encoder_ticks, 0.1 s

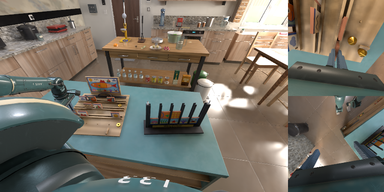R joints 135 60 -99 120 -55 104 -117, 320 -240 418, 0 0 -100, 0 100 0, 110. L joints 74 97 -109 71 -75 57 -89, 242 689 57, 1 1 -100, -85 -52 -1, 7. Torso joints 496. Base. Head 34 40. Camera 99 48 583, 63 43 -64, 56 -83 0
3585,2732,919,3415,1420,3236,713,110,2888,3153,810,2855,1193,2702,1030,7,496,0,0,2048,2439,2504

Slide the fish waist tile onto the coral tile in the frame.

3585,2733,919,3415,1420,3237,713,110,2893,3168,832,2869,1175,2725,1037,0,496,0,0,2048,2438,2504
